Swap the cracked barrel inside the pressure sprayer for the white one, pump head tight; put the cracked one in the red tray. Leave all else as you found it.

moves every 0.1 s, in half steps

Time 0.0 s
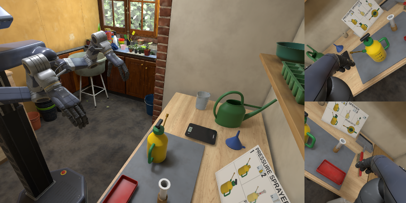C531 R428603386500600500591500458096t515488623i521606624m504606625r487607622l472604602e365603437 L453598483500600500409500542096t515512623i521394624m504394625r487393622l472396602e396595544

R496498498 L496498498
R496494498 L496494498
R496484498e500484500 L496482498e500486500
R496470498e500470500 L496468498e500470500
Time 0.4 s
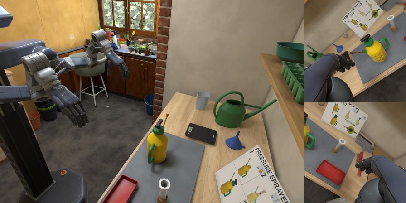C531 R428601386500600500591500458096t515488623i521606624m504606625r487607622l472604602e365601437 L454595483499600500409500542096t515512623i521394624m504394625r487393622l472396602e396593544

R496456500e501460498 L496456498e501460498
R496448500e503452497 L496448500e503454499
R498450499e503452499 L496448498e503454499
R498458499e501460498 L496458498e503460499
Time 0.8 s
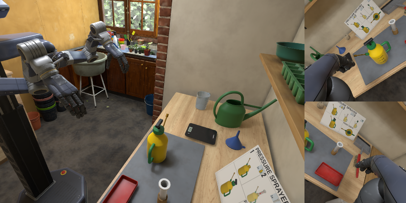C531 R428590386500600500591500458096t515488623i521606624m504606625r487607622l472604602e365591437 L453584483500600500409500542096t515512623i521394624m504394625r487393622l472396602e396583544

R496458498e501460498 L498458499e500460500
R496456498e500458500 L498456499e500458500
R496458498e500458500 L496458498e500460500
R496458498e500458500 L495456498e500460500
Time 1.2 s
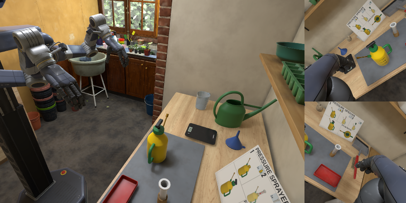C531 R428582386500600500591500458096t515488623i521606624m504606625r487607622l472604602e365582436 L454576483499600500409500542096t515512623i521394624m504394625r487393622l472396602e396574544

R496458498e500458500 L496456498e500460500
R496466498e497464501 L496464498e497466501
R496480498e497476501 L496480498e497478501
R496492498
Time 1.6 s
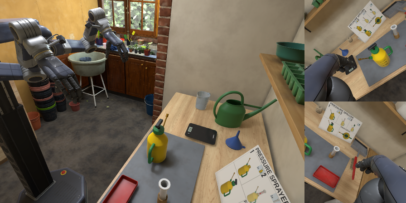C531 R428575386500600500591500458096t515488623i521606624m504606625r487607622l472604602e365574437 L453569483499600500409499542096t515512623i521394624m504394625r487393622l472396602e396566544

hold
hold
hold
hold
B501501500
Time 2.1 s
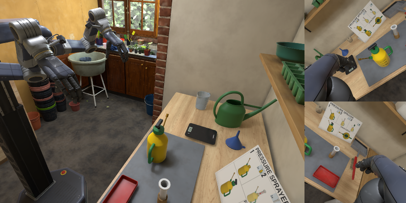C531 R428575386500600500591500458096t515488623i521606624m504606625r487607622l472604602e365574437 L454569483499600500409499542096t515512623i521394624m504394625r487393622l472396602e396566544

B507505500
B515511500
B524518500
B532524500
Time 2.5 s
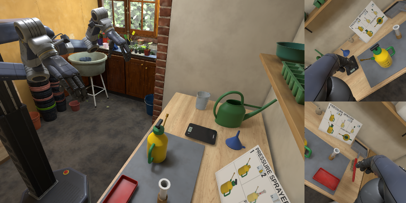C531 R434574387500600500591500458096t515488623i521606624m504606625r487607622l472604602e372574438 L459568484500600500409500542096t515512623i521394624m504394625r487393622l472396602e403566546

B539529500
B545533501
L500498500 B548537501
B550538500
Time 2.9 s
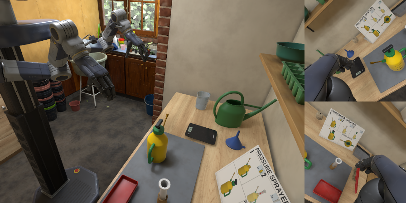C531 R460575393500600500591500458096t515488623i521606624m504606625r487607622l472604602e396574443 L485569490499600500409499542096t515512623i521394624m504394625r487393622l472396602e427566551

B551538500
B551538500
R495498498 B549536500
B545533500
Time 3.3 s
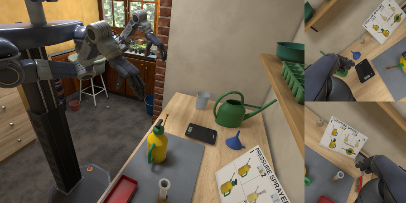C531 R487575399500600500591500458096t515488623i521606624m504606625r487607622l472604602e424574449 L512569496499600500409499542096t515512623i521394624m504394625r487393622l472396602e454566557

B539530501
B533525501
B525519500
B517512500
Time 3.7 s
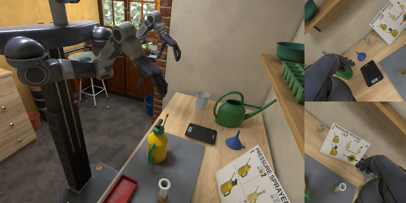C531 R506575403499600500591500458096t515488623i521606624m504606625r487607622l472604602e442574453 L531569500499600500409499542096t515512623i521394624m504394625r487393622l472396602e472566561

B508506500
hold
hold
hold
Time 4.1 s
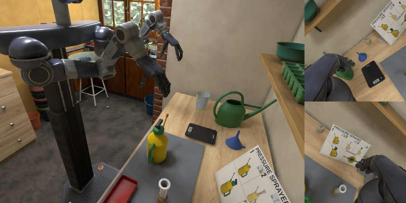C531 R507574403500600500591500458096t515488623i521606624m504606625r487607622l472604602e444574454 L532569500500600500409500542096t515512623i521394624m504394625r487393622l472396602e475566561

hold
hold
hold
hold
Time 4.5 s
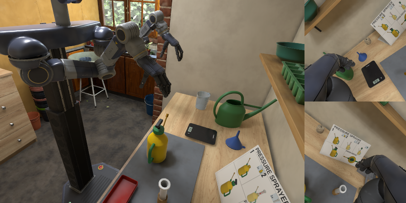C531 R508575403499600500591500458096t515488623i521606624m504606625r487607622l472604602e444574454 L533569500499600500409499542096t515512623i521394624m504394625r487393622l472396602e475566561

hold
hold
R493512495506500496500t500501501i500499501m500498500r500498500l500499501 L494504493500508500500t500499500i500501500m500502500r500502500l500501501
R493532490514500493500t500510501i500490501m500490500r500490500l500493504 L496512485500516500500t500496501i500505501m500505500r500505500l500503502
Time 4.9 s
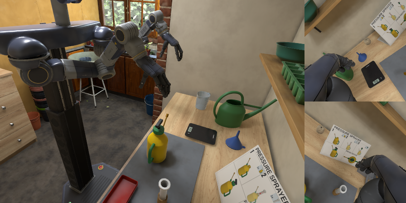C531 R507576403501600502591500458096t515488623i521605624m504606625r487606622l472604602e444575454 L533569500499600500410500544096t515512623i521395624m504394625r488394622l472396602e475567561

R491558485524500491500t500512501i500487501m500488500r500488500l500492504 L494522473500528500500t500495501i500506501m500505500r500505500
R489582480532500486500t500515501i500487500m500488500r500488500l501492504 L492530464500542500500t500493501i500506501m500505500r500505500l500503501
R485604474541500481500t500513500i500488500m500488500r500488500l501492503e487538501 L489538456500552500500t500497501i500501500m500501500r500504500l500504502
R482618472547500477500t500512500i500488500m500488500r500488500l500492503e492534494 L485542450500560500500t500489502i500505501m500502500
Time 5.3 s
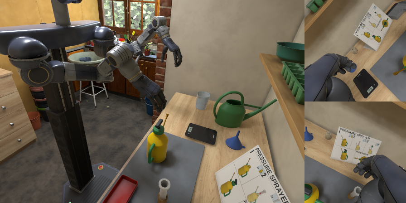C531 R506593400511596526591501458070t515505625i521588625m504591625r488591622l473594607e442582453 L532576493499600500427499569089t515505625i521402626m504400625r488400622l472400605e478574558

R480622471550500476500t500512500i500488500m500488500r500488500l500491502e501538483 L486546448501564498500t500499500i500501500m500503500r500502500l500497499
R480624471549502478500t500505500i500495500m500495500r500495500l500493501e509538469 L488546449499562497500t500492501i500504501l500501500
R482626470549502478500t500503500i500496500m500495500r500495500l500495500e518536458 L488546449498562499500t500484501i500508501m500505500
R483626473550502476500t500498500i500499500m500499500l500496500e524540445 L488546449500564500500t500504499i500498499m500501500l500499500
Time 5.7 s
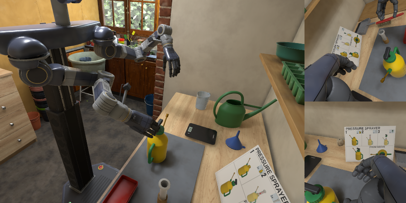C531 R503621395526577559591501458050t515515624i521578625m504580625r488580622l473584609e444590447 L529587481500600500468500595075t515495626i521407627m504403625r488402622l472402605e483582552

R484624476550502476500t500508499i500494499m500497499l500496500e525544432 L488546449500564500500t500509498i500496499m500499500l501502501
R485624478546500479500t500502500i500499500m500498500l500498500e520550424 L486546448500562500500
R488618484541500481500t500509499i500496500m500497500l500498500e510552423 L486546448500562500500t500504499l500501501
R492612494536502483500t500498500i500502500m500499500e498552429 L488546449498562499500
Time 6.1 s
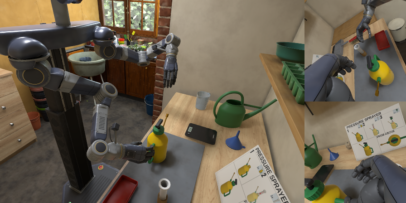C531 R501647392537546581591500458042t515519624i521575625m504577625r488578622l472580609e448601431 L527598470500600500517500599086t515504624i521403626m504403625r488402622l473403606e490586542

R497606503528502486500i500502500e490548439 L485546450500564500500l500499500
R500600511522500490500e484548443 L485546450501564498500
R501588513517500492500e481542448 L488544449499562497500e539486445
R501572512513502495500e480534452 L488546449500562500500e539474445
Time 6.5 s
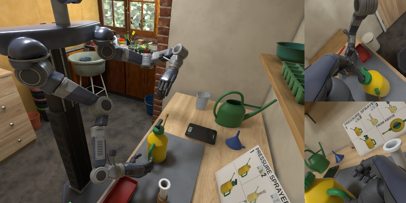C531 R502669394541526588591500458045t515517624i521577625m504577625r488578622l472579609e445612417 L525608458500600500562500579086t515504624i521403626m504403625r488402622l472402606e498586530

R501550507511500496500e484524462 L488546449500562500500e538468438
R500532504505500498500e490516474 L488546449498562499500e537470431
R498516504 L488544449498562499500e533478420
L488544449501564498500e530472413
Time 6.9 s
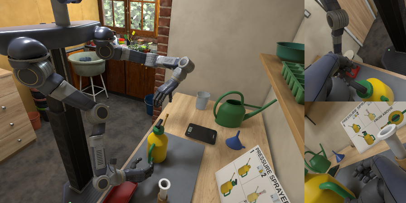C531 R502677395541521589591500458045t515517624i521577625m504577625r488578622l472579609e442616411 L522619447499600500591501541086t515504624i521403626m504403625r488402622l473402606e506580516

R497498501500500500500 L486546448501564498500e523476407
L488544449498562499500e513488405
L489540456498554499500
L490532463500546500500
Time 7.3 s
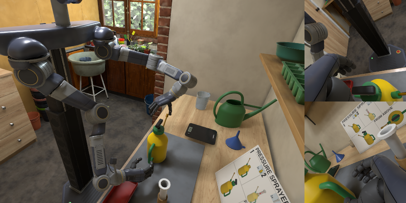C531 R502677395541521589591500458045t515517624i521577625m504577625r488578622l472579609e442616412 L520629436499600500600501496086t515504624i521403626m504403625r488402622l473402606e509577496

L492524474501534498500
L494514484499520497500
R497498501 L494506493498510499500
hold
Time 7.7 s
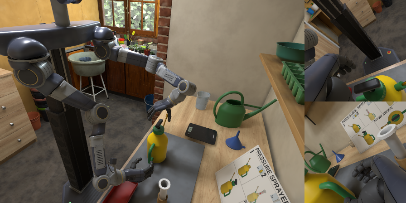C531 R502677395541521589591500458045t515517624i521577625m504577625r488578622l472579609e442616412 L519633432500600500597500477086t515504624i521403626m504403625r488402622l473402606e508577488

hold
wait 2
L497498501
hold
R496498500 L495498502
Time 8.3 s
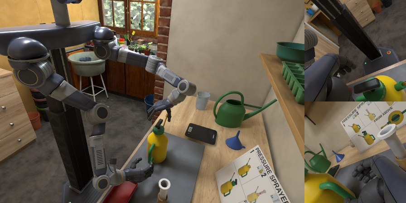C531 R502677395541521589591500458045t515517624i521577625m504577625r488578622l472579609e442616412 L519633432500600500597500477086t515504624i521403626m504403625r488402622l473402606e508577488

hold
L497498501
hold
hold
R501500507 L497508501
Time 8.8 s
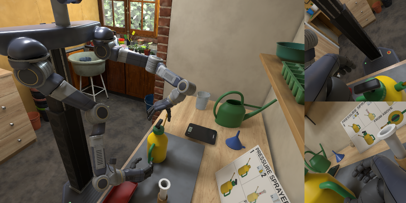C531 R502677395541521589591500458045t515517624i521577625m504577625r488578622l472579609e442616412 L519633432500600500597500477086t515504624i521403626m504403625r488402622l473402606e508577488

R504500515 L497518503
R508502526 L496532505
R512504533 L496544505
R515506540 L496552505
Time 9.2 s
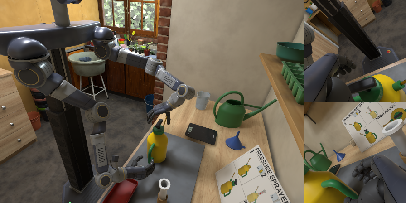C531 R504678400541521589591500458045t515517624i521577625m504577625r488578622l472579609e442615415 L519640433500600500597500477086t515504624i521403626m504403625r488402622l473402606e508581488

R516506542t500504500i500496500m500496500r500496500l500497500 L497554503501500498500e494516489
R515506540t500512500i500488500m500489500r500488500l500489500 L497546501
R515506535m500489500r500488500l500489500 L497536501t500495500i500504500m500504500r500504500l500503502
R510504526t500503500i500499500m500497500r500494500l500494500 L496526500t500487500i500511500m500512500r500512500l500511503
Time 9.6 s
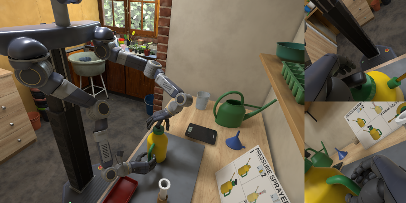C531 R508680409541520589591500458026t515526624i521567625m504568625r488568622l472570610e441614419 L519650433500600500597500477084t515502624i521404626m504403625r488403622l473403606e506584486

R505500518t501509498i500496499m500498499r500496500l500496500 L496516500t500488500i500511500m500512500r500512500l500510503
Rt500501500i500497500m500497500 Lt500488500i500511500m500512500r500512500l500509502
Rt500502500 Lt500495500i500511500m500511500r500511500l500507501
Rt500505499i500498499m500499500 L497498501i500501500m500499500r500503500l500503500
